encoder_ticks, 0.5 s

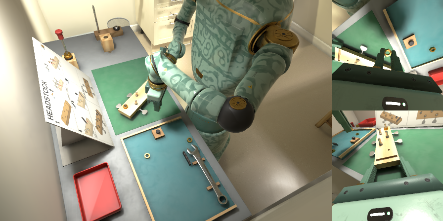R joints -5 37 -47 133 -16 -43 -125, 354 -64 25, 79 51 -34, 54 -84 0, 63. L joints 93 35 -95 112 117 -103 68, 419 124 92, -1 1 -100, 66 75 0, 18. Torso joints 348. Base. Camera 642 603 751, -29 -54 -79, -90 42 5
1994,2463,1508,3565,1869,1559,631,63,3105,2445,970,3326,3383,875,2826,18,348,0,0,2048

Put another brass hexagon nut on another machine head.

1995,2464,1508,3566,1871,1557,631,53,3162,2310,907,3169,3403,951,3339,0,347,0,0,2048
